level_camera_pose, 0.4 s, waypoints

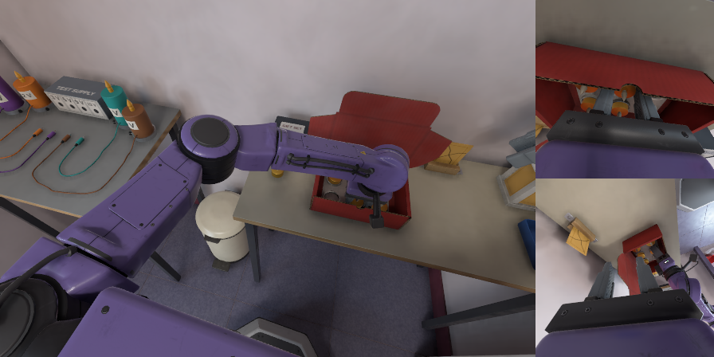R 494 365 331, -34 91 25, -58 1 -82, 40. L 243 583 351, 6 97 23, -97 0 26, 36. Base. Camera 613, 0 81 59, 100 0 0
R624591333466591525442501418040 L561646338506597523403500526036 B500500500

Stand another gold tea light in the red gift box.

R623591333466591525442501418040 L561646338506597523403500526051 B500500499
